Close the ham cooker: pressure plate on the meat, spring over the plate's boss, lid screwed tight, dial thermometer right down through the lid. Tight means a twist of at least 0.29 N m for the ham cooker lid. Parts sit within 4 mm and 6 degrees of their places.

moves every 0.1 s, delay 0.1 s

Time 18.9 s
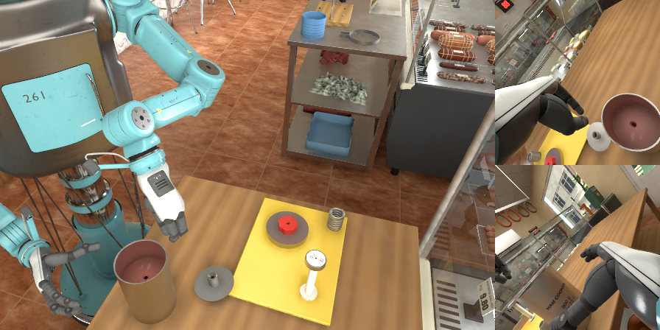C541 R420668355600504502502500400096t515477617i521616617m504617618e316657421 L465641360500600500432500573000t515465624i516443625m506457572e475607445

Lm500499502
L503505502500501500500t500506500i499492500
L507512504500502499500t500512500i500488500
L514522507500504498500t500515500i500485500
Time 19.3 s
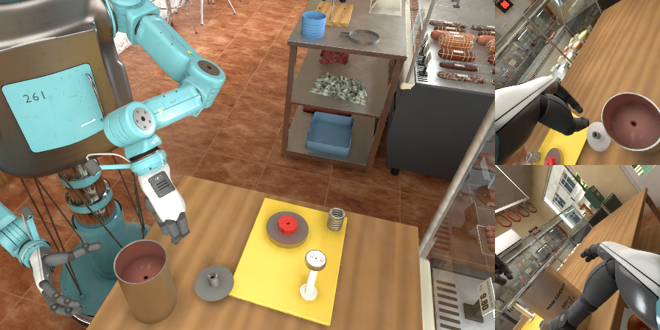C541 R420668355600504502502500400096t515477617i521616617m504617618e316657421 L466643361500600500433500574011t515471624i515435625m506456574e476609447

L519530509499508497500i500489500
L522539511499511496500
L524546511499513495500
L522547510499513495500
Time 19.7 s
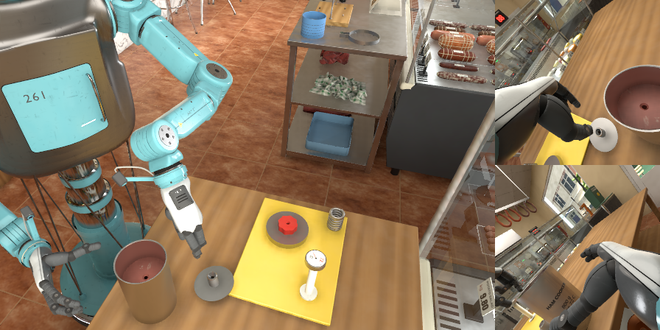C541 R420668355600504502502500400096t515477617i521616617m504617618e316657421 L476659365506600499445504583027t515482624i515424625m506456574e480615457

L517544508499512495500e505512519
L511535504499509496500e502508512
L506527502499506498500
L502516500499504499500
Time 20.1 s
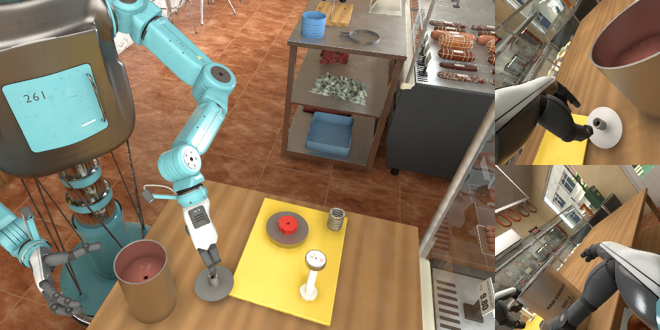C541 R420668355600504502502500400096t515477617i521616617m504617618e316657421 L481674367511599497458508590028t515482624i515424625m506456574e480620462

hold
hold
L500505500
L501510499
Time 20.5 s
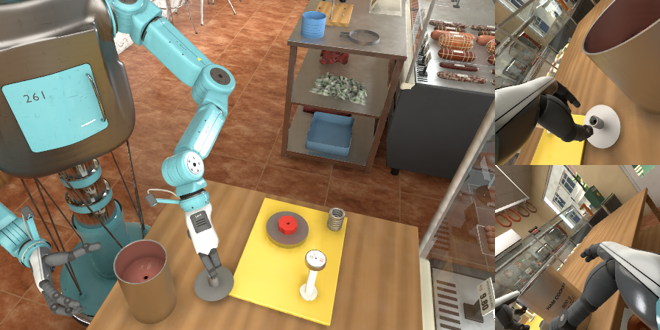C541 R420668355600504502502500400096t515477617i521616617m504617618e316657421 L481677367512599496459508591028t515482624i515424625m506456574e480621463

L501513499
L501513499
L501514499
L501516499
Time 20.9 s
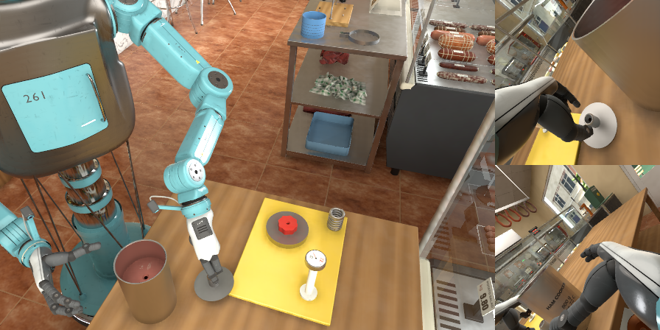C541 R420668355600504502502500400096t515477617i521616617m504617618e316657421 L482681367511599496459508591028t515482624i515424625m506456574e479622462

L501516499
L502515500
L502509500
L500503500
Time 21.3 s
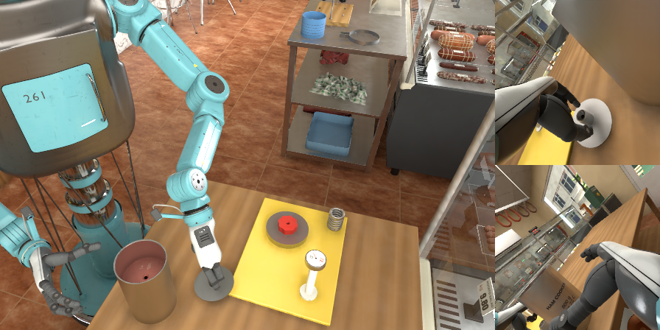C541 R420668355600504502502500400096t515477617i521616617m504617618e316657421 L482688366511599496459508591028t515482624i515424625m506456574e476625461

hold
hold
hold
Lt500494500i500505500
Lt500488500i500511500
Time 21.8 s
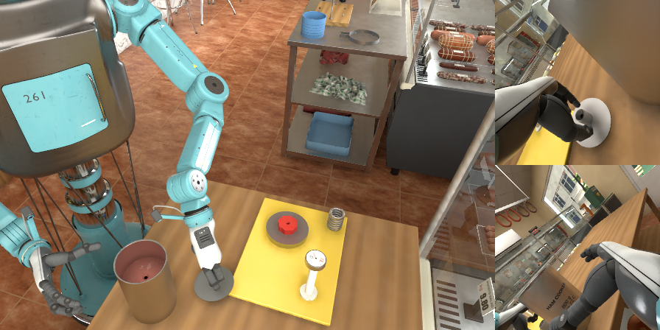C541 R420668355600504502502500400096t515477617i521616617m504617618e316657421 L482688366511599496459508591027t515482624i515425625m506456574e476625461

Lt500488500i500512500
Lt500489500i500511500
Lt500497499i500504499m500501499
Lt501494498i501506498m500500497
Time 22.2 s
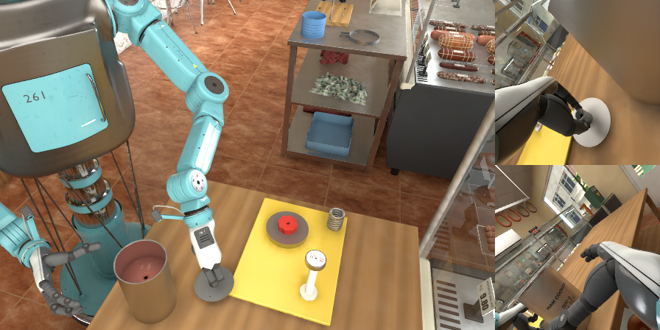C541 R420668355600504502502500400096t515477617i521616617m504617618e316657421 L482688366511599496459508591010t515471625i515436626m506456574e476625461

Lt501489496i502511496
Lt501488496m500500497
L500496500t501487496i502512496m500500497
L500488500t501488497m500500497
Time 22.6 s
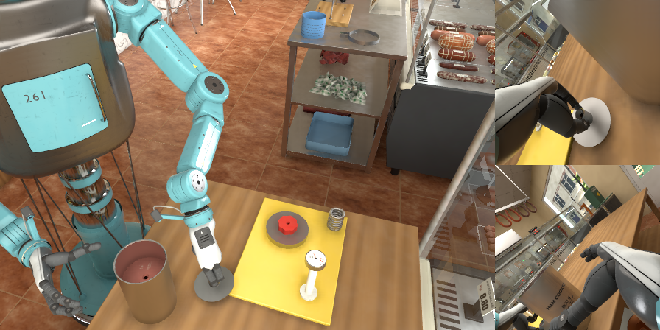C541 R420668355600504502502500400096t515477617i521616617m504617618e316657421 L482688366511599496459508591008t515469623i516437625m507456570e476625461

L500477499m500500497
L500465499500499500500m500500497e511485501
L499457499500497501500e512481499
L496451499501496502500m500500497
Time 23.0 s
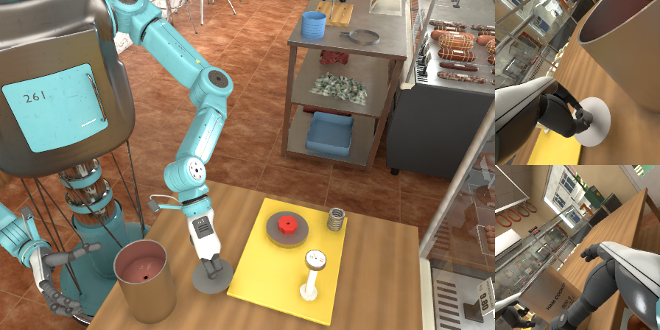C541 R420668355600504502502500400096t515477617i521616617m504617618e316657421 L482674366511599496457509590009t515470624i516437625m507456567e480619462

L492449498501495503500
L489449496501494503500m500500497
L485450494501494503500
L481451493501494502500
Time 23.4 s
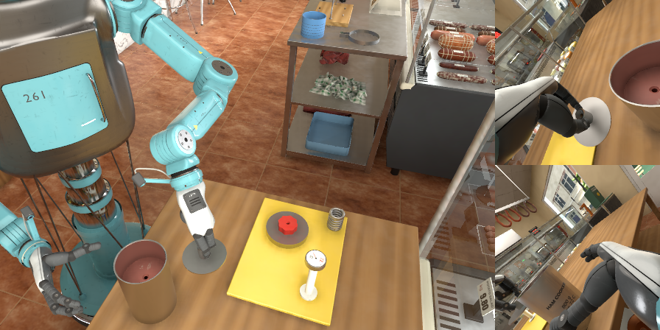C541 R420668355600504502502500400096t515477617i521616617m504617618e316657421 L477653365507600497450506586009t515470624i516437625m507456564e482612458

L476455492501494502500e494480478
L470460491501494503500e490480475
L466471489501495503500e485486474
L464485488501495502500e481493475
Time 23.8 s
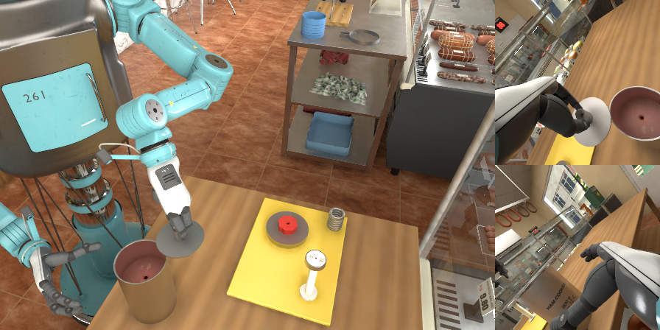C541 R420668355600504502502500400096t515477617i521616617m504617618e316657421 L465636361504600499442503582009t515470624i516437625m507456563e478605448

L465501489501495502500e479500478
L468514490500495502500e478506482
L474521492500496502500
L483522494500497501500
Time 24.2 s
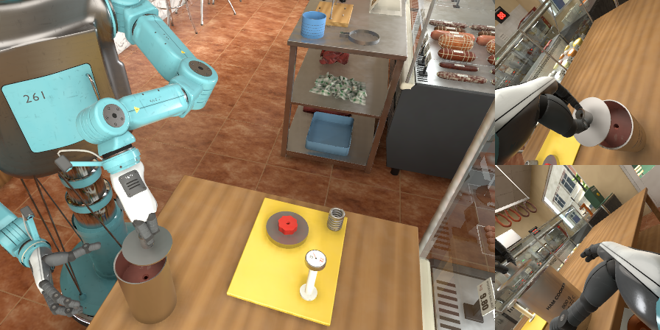C541 R420668355600504502502500400096t515477617i521616617m504617618e316657421 L452640356501600500437501578009t515470624i516437625m507456563e469607440

L491517497500498501500
hold
hold
hold
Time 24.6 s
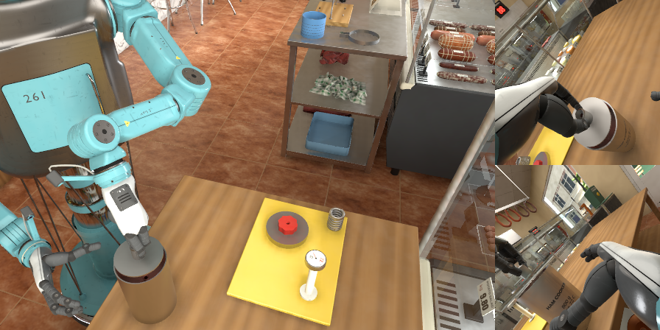C541 R420668355600504502502500400096t515477617i521616617m504617618e316657421 L449645356500600500435500576009t515470624i516437625m507456563e467609439

L500507500501500499500
L500514499
L500518499
L500518500
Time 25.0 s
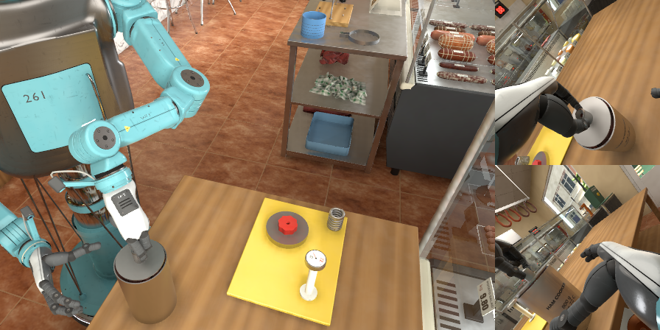C541 R420668355600504502502500400096t515477617i521616617m504617618e316657421 L449648355501600501435500576009t515470624i516437625m507456563e466610439

L500520501t502487497m500499499
L500521500
L499521500
L499519500
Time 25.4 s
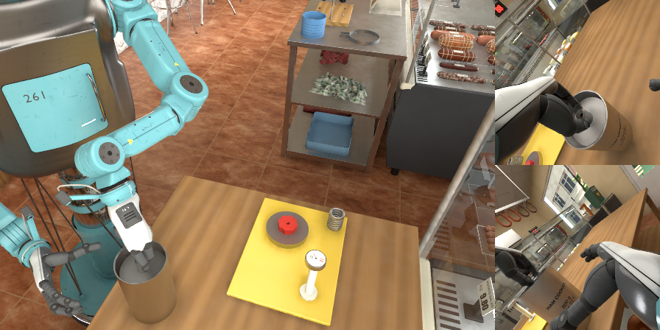C541 R420668355600504502502500400096t515477617i521616617m504617618e316657421 L449658356501600501435500576009t516470624i516437625m507455562e464615441

L500515500
L500511500e499501500
L500506500
hold
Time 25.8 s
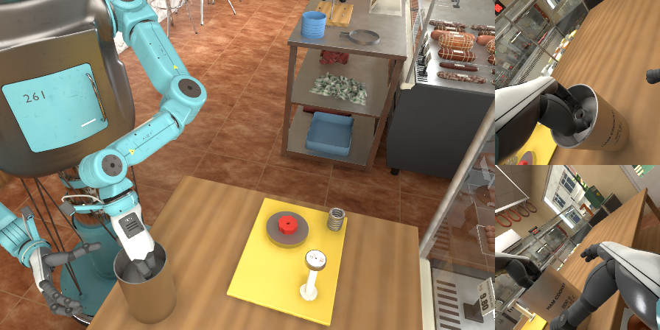C541 R420668355600504502502500400096t515477617i521616617m504617618e316657421 L449663355501600501435500576009t516470624i516437625m507455562e464616441

hold
Lt501494498i500506498
L500499500t500501500i500501500
Li500499500
L500497500t500501500i500499500
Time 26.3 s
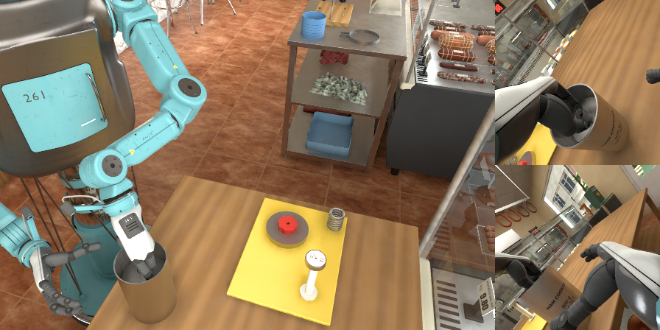C541 R420668355600504502502500400096t515477617i521616617m504617618e316657421 L449663356501600501435500576011t516471624i516436625m507455562e464616441

L500490500t500502500i500498500
L500481500t500503500i500497500
L501474500t500503500
L502469502t500503500m500501505
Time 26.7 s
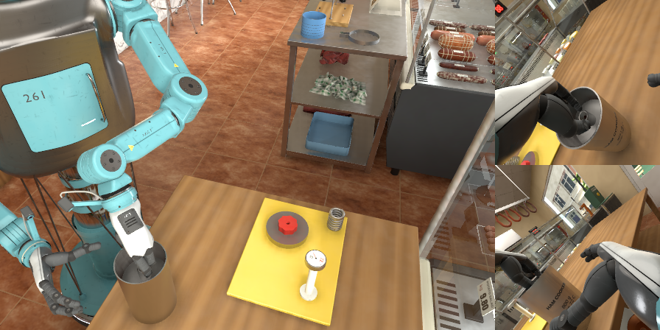C541 R420668355600504502502500400096t515477617i521616617m504617618e316657421 L449658356501600501435500576015t515473624i516433625m507455562e465614441

L511468507499498500500i500498500m500501506
L522471513498495500500m500500506
L536475521494490501500t500501500m500500506e528495522
L547481528490485502500m500500505e533500533
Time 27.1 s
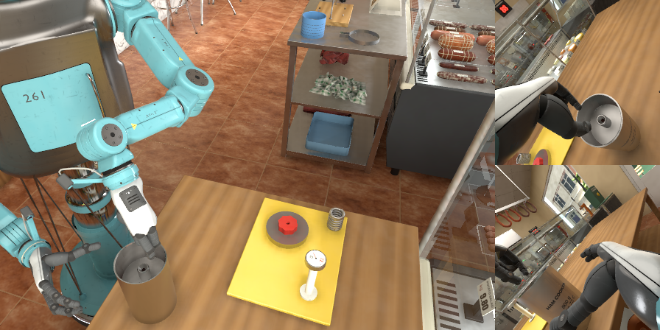C541 R420668355600504502502500400096t515477617i521616617m504617618e316657421 L454646358501600499433501574017t515475624i516431625m507456568e469611442

L553488532489482502500m500501505e532505540
L555494534488481502500m500500502e527508543
L555500534488480502500m500500501e523509545
L555504533488480502500e519508545
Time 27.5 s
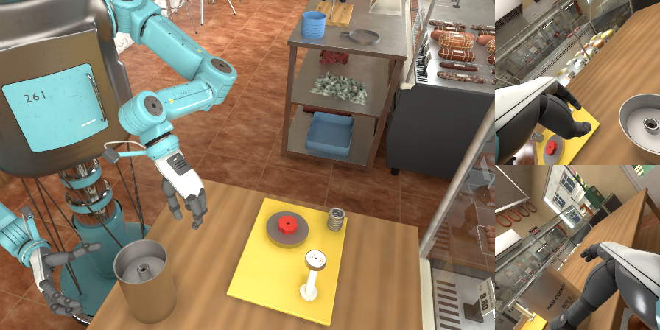C541 R420668355600504502502500400096t515477617i521616617m504617618e316657421 L478640373501598480415511551018t515476624i516431625m507456574e485613464

L554508533488480502500e514508544
L554510533488480501500e511508543
L554513532487481501500e507507541
L553517531487481502500e504506538
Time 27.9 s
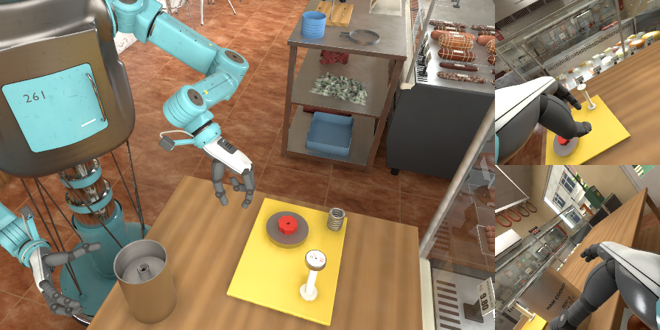C541 R420668355600504502502500400096t515477617i521616617m504617618e316657421 L502643386506593463404515522018t515476624i516431625m507456574e490616482

L552520531488480502500e502506534
L551522531488480501500e500506529
L551524530487480501500
L550525529487481502500
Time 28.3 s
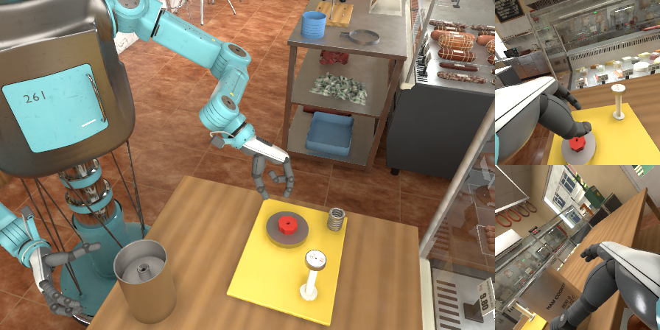C541 R420668355600504502502500400096t515477617i521616617m504617618e316657421 L524651399516585450401514491018t515476624i516431625m507456574e490619495

L549529529488481502500
L548531528488480501500
L543531524488481501500e494510500
L537529520489484501500e494509494
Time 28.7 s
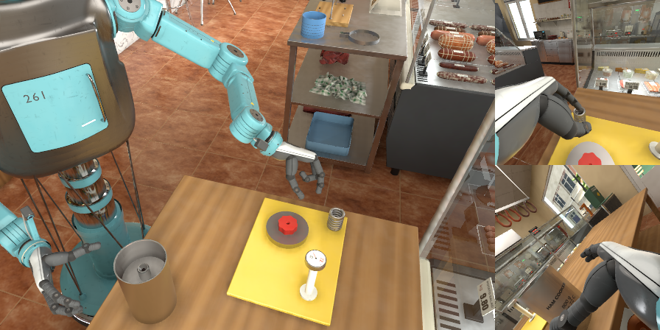C541 R420668355600504502502500400096t515477617i521616617m504617618e316657421 L546663411530576442408506461018t515476624i516431625m507456574e487623499

L528524513492487501500e494509490
L519519508495491501500
L509511502497495500500
hold
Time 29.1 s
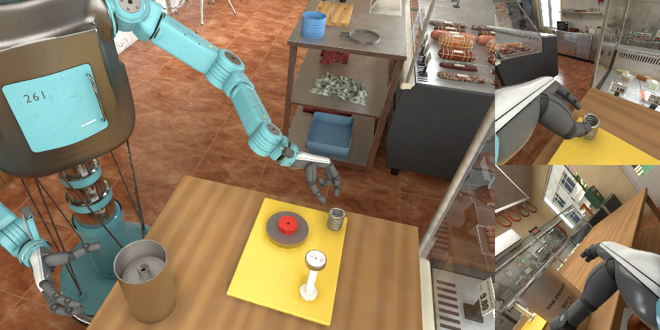C541 R420668355600504502502500400096t515477617i521616617m504617618e316657421 L556672416538570439415500447018t515476624i516431625m507456574e486626496

hold
L500500500
hold
L501502499t500507500i499493500
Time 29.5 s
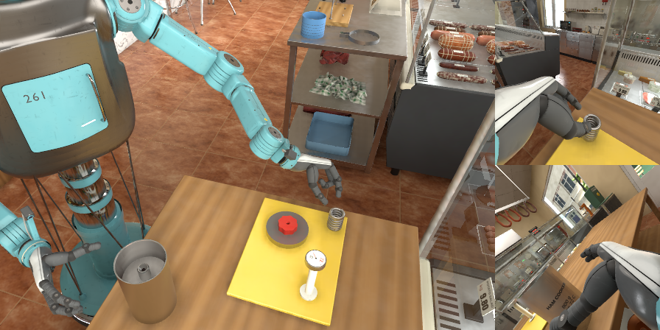C541 R420668355600504502502500400096t515477617i521616617m504617618e316657421 L557673416539569439416500446018t515476624i516431625m507456574e485626495

L502505497t500512500i499488500
L503508495t500513500i500487500
L503510494
L504511493
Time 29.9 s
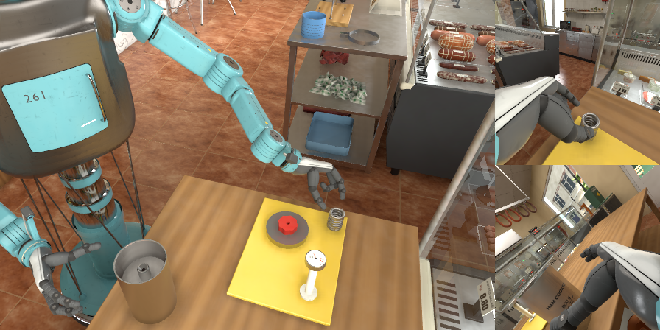C541 R420668355600504502502500400096t515477617i521616617m504617618e316657421 L558675414539569439416500446035t515487624i515419625m507456574e485627493

L506511492
L506511491
L505511491
L504507493
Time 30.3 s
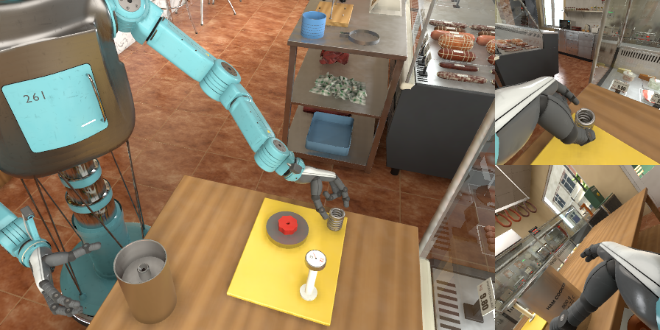C541 R420668355600504502502500400096t515477617i521616617m504617618e316657421 L561681410539569439416500446039t515490624i516417625m507456574e483628484

L502504497
hold
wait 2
Lt500493500i500506500
Lt500488500i500512500
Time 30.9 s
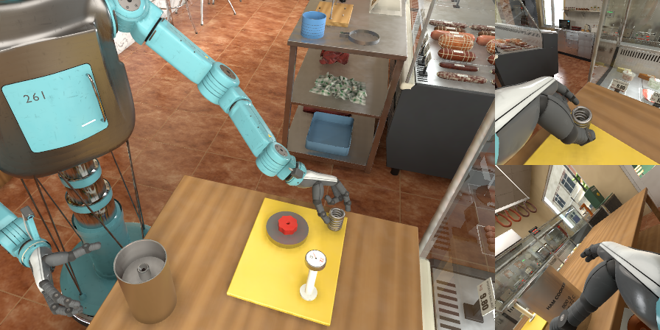C541 R420668355600504502502500400096t515477617i521616617m504617618e316657421 L561682410539569439416500446039t515490624i516417625m507456574e482628482

Lt500487500i500512500
Lt500490500i500511500
Lt500500499i500501500
Lt501496499i501505499m500500499
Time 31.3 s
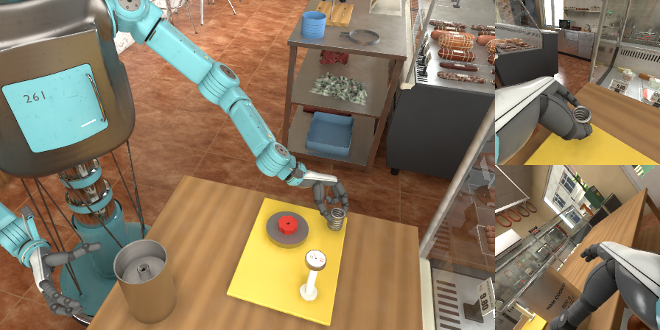C541 R420668355600504502502500400096t515477617i521616617m504617618e316657421 L561682410539569439416500446022t515479625i515428625m507456574e482628482

L500500500t501490498i501511498m500500497
Lt501487498i501512498
L500495500t501486497i501514497m500500497
L499486500t501485497m500500497
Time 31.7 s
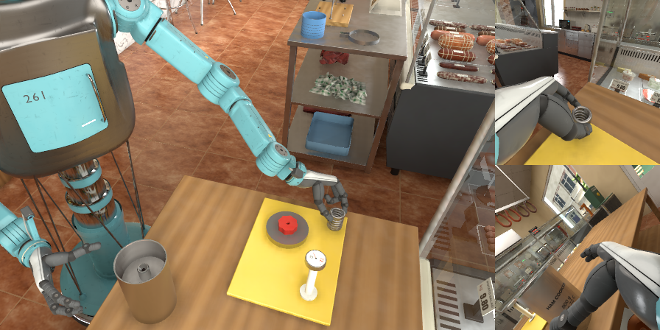C541 R420668355600504502502500400096t515477617i521616617m504617618e316657421 L561681410539569439416500446021t515479624i515429625m507456571e482628483

L494478497501501501500i502514497m500500497
L483472492500502501500m500500497
L473470487500505500500e506494515
L464471483500508500500m500500497e505494514
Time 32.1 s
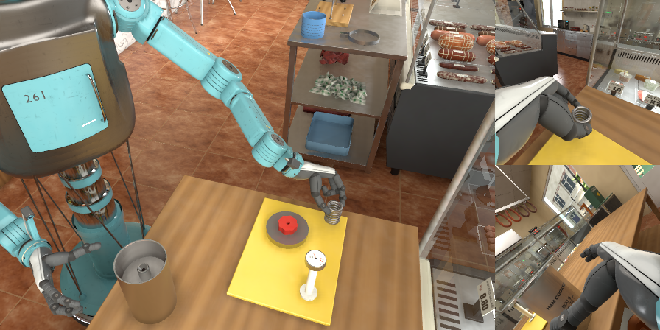C541 R420668355600504502502500400096t515477617i521616617m504617618e316657421 L555670407537569438414500449021t515478624i516429625m507456567e485626488

L458474480500509500500e503497510
L455478479500510500500m500500497e501500507
L454480478500511500500e500500503
L453481478500511500500e499500499
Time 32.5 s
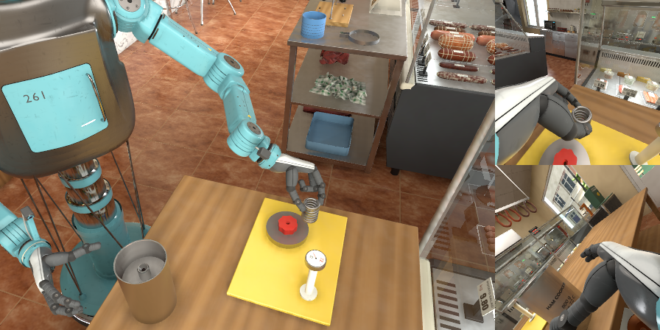C541 R420668355600504502502500400096t515477617i521616617m504617618e316657421 L536660398528569434408500461021t515478624i516429625m507456564e485626491

L452482477500511500500m500499499e499502495
L453483477500511500500e498503492
L453484477500511501500e497503489
L452485477500511501500e496503487
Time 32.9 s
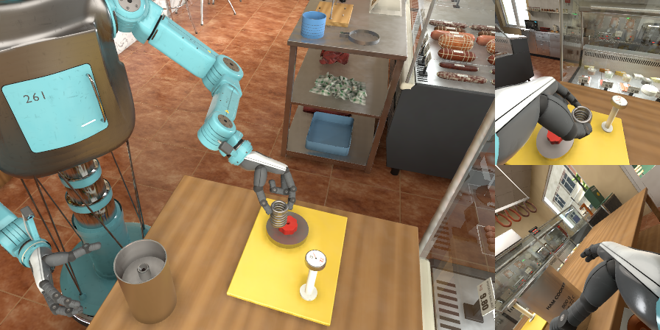C541 R420668355600504502502500400096t515477617i521616617m504617618e316657421 L515653388517570430403500476021t515478624i516429625m507455563e484627488

L452486477500511500500e495503485
L453487477500511500500e494503482
L453487477499511500500e493503480
L452488477500511500500e491504478
